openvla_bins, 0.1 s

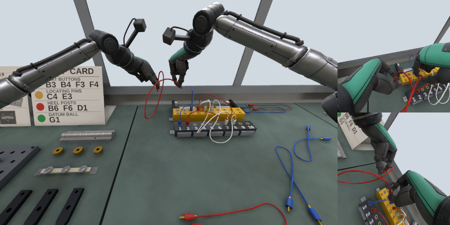R 35 -117 472, 4 78 63, -53 -51 68, 3, tips 16 34 124, 16 59 126, 6 44 64, -10 42 57, -22 41 52. L -48 -119 490, 59 67 46, 4 54 -84, 2, tips 15 -35 124, 16 -59 125, 6 -46 63, -10 -43 56, -22 -41 51. Base. Camera 431, 1 -82 -58

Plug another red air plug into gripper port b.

146 124 137 119 126 149 0 128 128 128 128 129 128 128 128 128 128 128 128 128 128 128 146 122 137 130 131 125 1 128 128 128 128 128 128 128 128 128 128 128 128 128 128 128 128 128 128
